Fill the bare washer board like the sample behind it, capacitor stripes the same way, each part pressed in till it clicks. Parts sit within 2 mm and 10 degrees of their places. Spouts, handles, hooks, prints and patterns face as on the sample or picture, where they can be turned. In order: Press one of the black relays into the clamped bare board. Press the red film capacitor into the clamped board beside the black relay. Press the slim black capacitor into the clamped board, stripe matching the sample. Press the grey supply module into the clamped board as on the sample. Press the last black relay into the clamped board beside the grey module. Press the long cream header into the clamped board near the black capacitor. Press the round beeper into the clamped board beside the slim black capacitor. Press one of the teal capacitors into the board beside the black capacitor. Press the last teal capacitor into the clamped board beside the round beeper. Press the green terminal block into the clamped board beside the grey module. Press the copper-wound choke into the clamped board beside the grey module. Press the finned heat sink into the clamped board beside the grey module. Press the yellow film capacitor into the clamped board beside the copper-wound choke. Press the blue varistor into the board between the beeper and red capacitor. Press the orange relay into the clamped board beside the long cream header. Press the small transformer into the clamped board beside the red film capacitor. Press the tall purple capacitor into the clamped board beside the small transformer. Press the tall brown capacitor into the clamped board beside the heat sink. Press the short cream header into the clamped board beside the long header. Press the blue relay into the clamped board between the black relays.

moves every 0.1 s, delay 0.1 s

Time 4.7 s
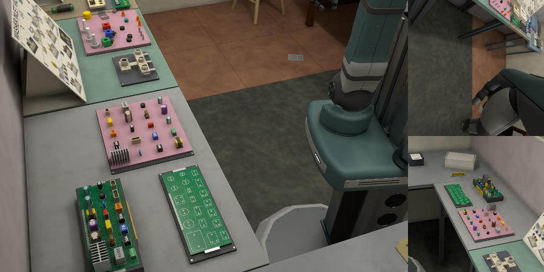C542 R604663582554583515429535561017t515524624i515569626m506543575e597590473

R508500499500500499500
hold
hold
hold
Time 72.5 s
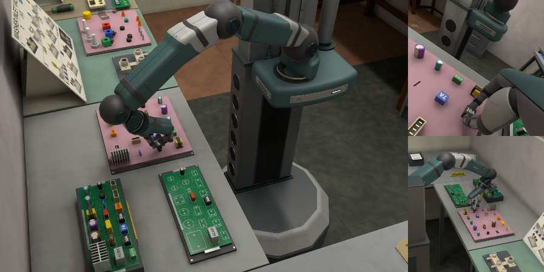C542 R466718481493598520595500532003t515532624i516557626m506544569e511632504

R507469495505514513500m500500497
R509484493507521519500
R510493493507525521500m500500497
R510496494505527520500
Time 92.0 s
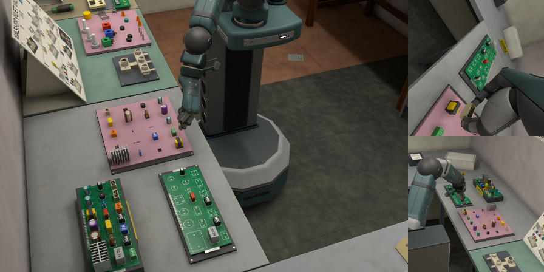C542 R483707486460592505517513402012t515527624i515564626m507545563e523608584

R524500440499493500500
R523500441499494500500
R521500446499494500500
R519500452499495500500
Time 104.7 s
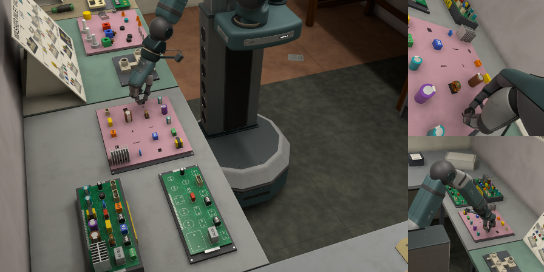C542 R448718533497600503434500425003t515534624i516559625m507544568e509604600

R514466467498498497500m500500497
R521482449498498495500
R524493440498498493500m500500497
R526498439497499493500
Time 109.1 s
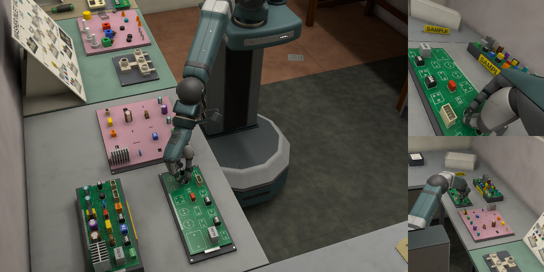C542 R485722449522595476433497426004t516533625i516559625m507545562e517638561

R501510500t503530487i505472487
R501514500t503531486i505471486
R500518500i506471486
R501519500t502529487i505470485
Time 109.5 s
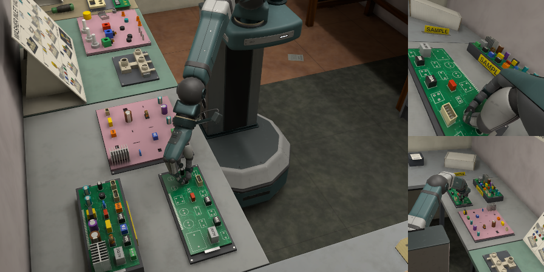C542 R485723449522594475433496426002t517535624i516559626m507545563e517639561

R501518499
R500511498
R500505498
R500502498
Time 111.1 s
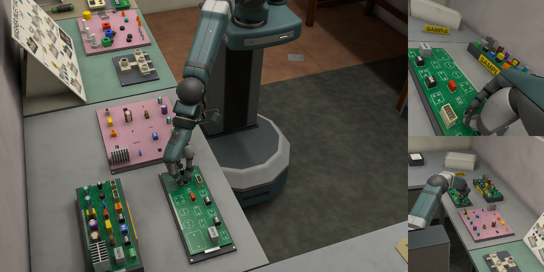C542 R485722449522595476433497426008t516531624i515564626m507545565e517638561

Rt499495500i500500499m500498505
R500499500t499496501m499500507
R500496500t499496501
R500493499
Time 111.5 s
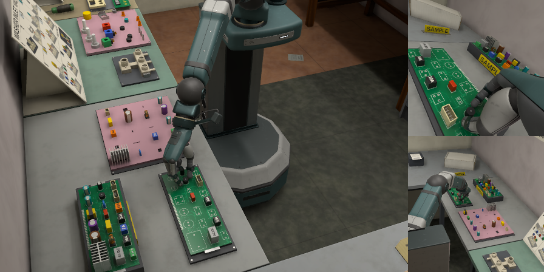C542 R485722449522595476433497425012t515527624i515565625m506543573e517638561

R499491499t500501500
R500493499501497502500t500506500i500497500
R500496499504492506500
R501499498506488508500t500505500i500497500
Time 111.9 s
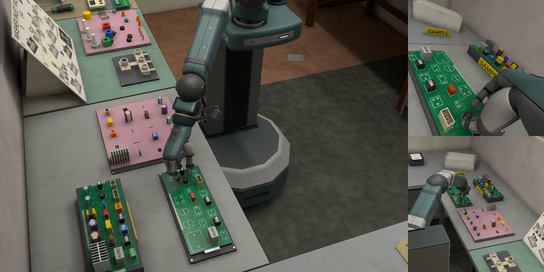C542 R485719448520595478436496423009t515529625i515564625m506543574e517637561

R502500498507487509500t500505500i500496500
R502500498507487509500t500505500
R502499498506486509500t500505500i500496500
R502500498506486509500t500505500i500496500
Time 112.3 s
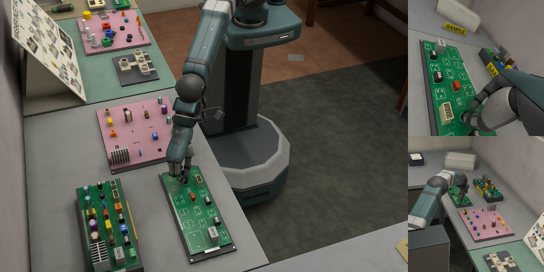C542 R485719448510599491452497412001t515535625i516560625m506543574e517641560

R502501498506486509500t500505500i501496500
R501503499505490506500t500505500i501496500
R501504500503495503500t500504500i501496500
R500507501t500501499i500496500
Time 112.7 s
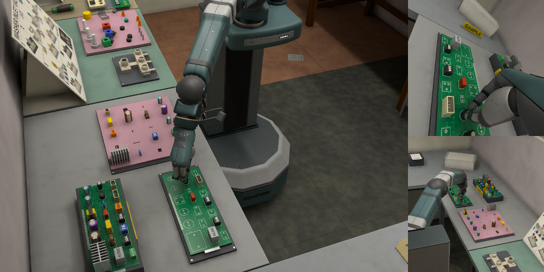C542 R485720448500600500468500405000t515540625i517555625m506543574e517645558

R500513501t500502499i500498500
R500518501t500507498i500496498m500500499
R500522502t501512496i501492496m500500497
R500525502t502514495i502490495
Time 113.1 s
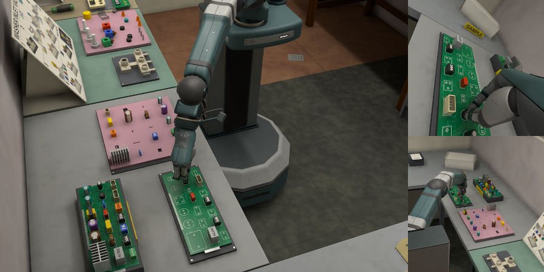C542 R485720448499600499469499405000t515541625i516553625m506543573e518645557

Ri502490496m500500497
R500525501m500500497
Rm500500497
hold
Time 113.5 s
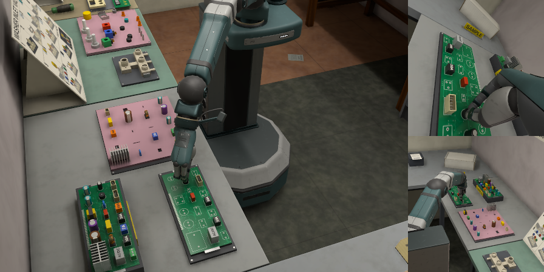C542 R485721448499600498469498405000t515541624i517554625m506543569e518645558

R500521501m500500497
R500512501
R500496501t501512496m500500497
R500475501
R497459511499502499500t501509497i501491497
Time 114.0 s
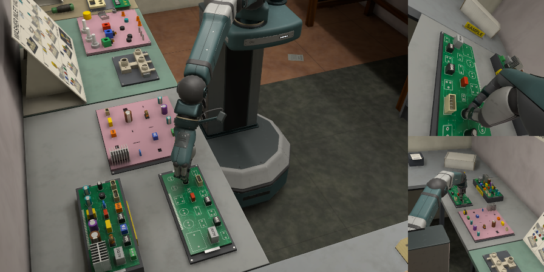C542 R486720448500600500469500405000t515542624i517555625m506544566e518644558

R492461532499505498500t501498499i500500499m500500502
R486476547499508498500t500487500i498510500m500500505
R484489556499509497500t500484501i498513501m500499506
R484498560499510497500i499511501m500498505
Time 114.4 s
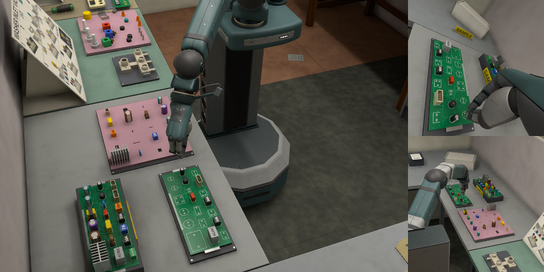C542 R482706460501600499463499407000t515540623i516555624m506543567e518626568

R483502560499511497500m500499503
R482504560500511497500i500502500m500500502
R482505561500511497500
R483505559499511497500m500501501
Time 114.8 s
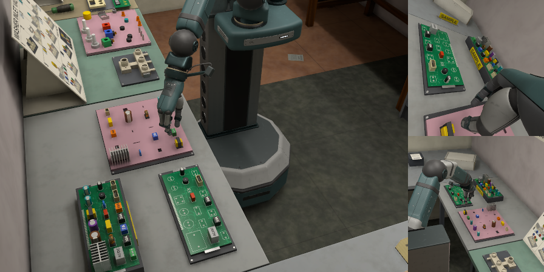C542 R475706489506600496447499415012t515527625i515566626m506542573e518607587

R484505555499511498500m500501501
R486504545500510498500m500501501
R489503532500507498500m500501501
R493502519500504499500
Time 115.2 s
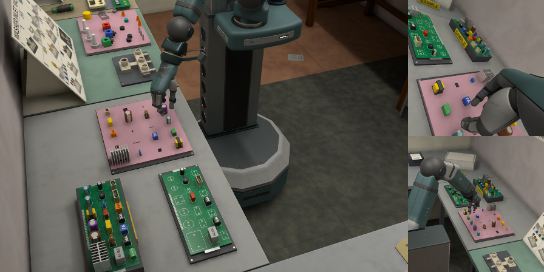C542 R470708508508599493436499423013t515527625i515567626m506543573e518602595

R496501508
hold
hold
R499500500
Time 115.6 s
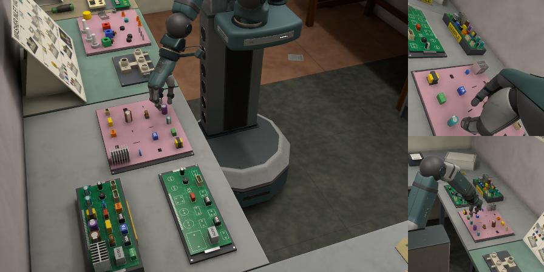C542 R468708513508599492433500426014t515526625i515567626m506544574e518601598

hold
hold
R499500500500500500500
hold
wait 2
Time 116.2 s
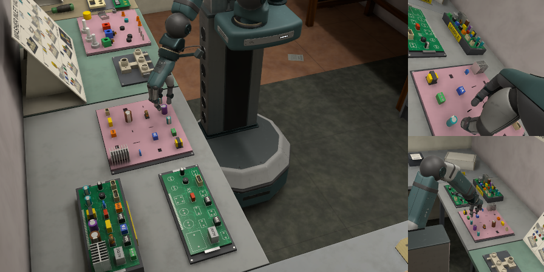C542 R467708513508599493433500426014t515526625i515567626m506544574e518601598

R504506499500499500500
R507514498500498500500
R507522498
R505526499500499500500
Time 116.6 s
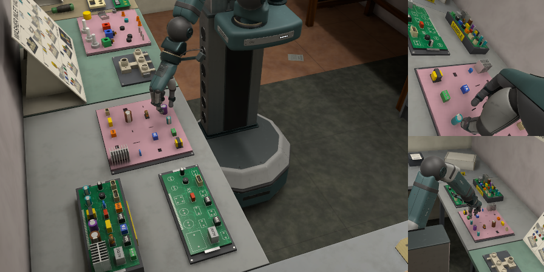C542 R469712512508599493434500425014t515526625i515567626m506544574e518602596

R502522500
R501515500t500506500i500495500
R500508500
R500505500t500506500i500494500
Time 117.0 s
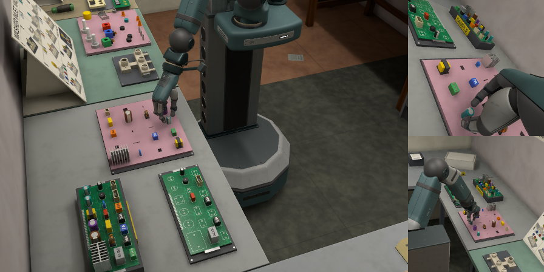C542 R470720512508599493435500424010t515529625i515564626m506544574e516605592

Rt500506500i500494500
Rt500506500i501494500
Rt500503499i500497499
Rt500507497i501493497m500500499
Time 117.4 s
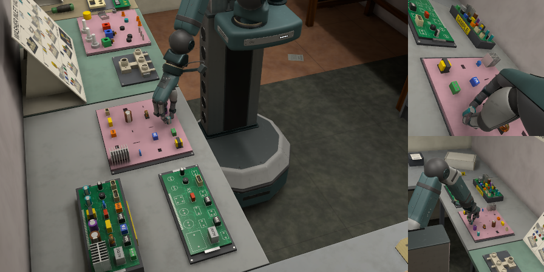C542 R470721512508599493435500424003t515533625i516560626m506544574e515606591

Rt501511496i502489496m500500497
Rt501513496i502488496
R500498500m500500497
R500490500m500500497
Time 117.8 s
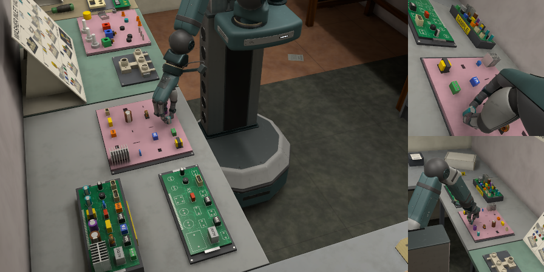C542 R470721512508599493435500424002t515534624i516559625m506544571e515605591

R500480499m500500497
R500465496
R501456489500500499500m500500497
R502465469499500498500
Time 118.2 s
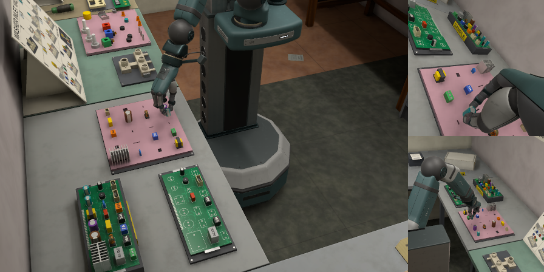C542 R470710511508599493435500424002t515534625i516559625m506544568e518602595

R502481448498500497500
R503495436498500496500m500500497
R503501435498500496500
R504504436498501496500
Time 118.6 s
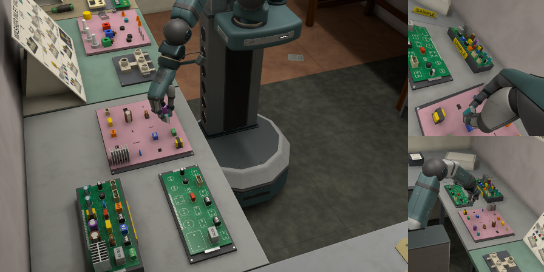C542 R471703489514599491435502424002t515534625i516559625m507544565e517607588

R504506436498501496500m500501498
R503506439498502496500
R503505445497502496500
R503504458
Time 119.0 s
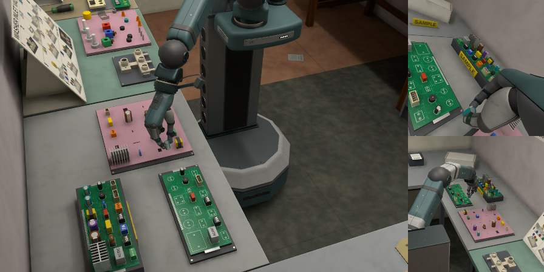C542 R473705460520597489433505426003t515534625i516559625m507545563e513629568

R502504472498501498500
R501502486
hold
hold
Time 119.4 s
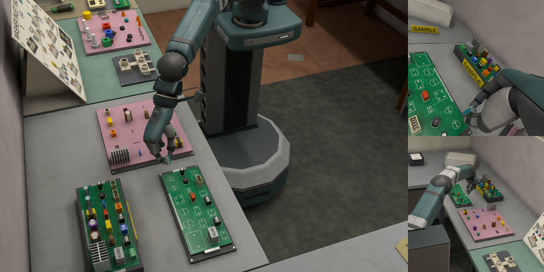C542 R474705452522597487433505426003t515534625i516559625m507545563e513638563

R500500500
R500502500
R501508500498499501500
R502516500497499502500
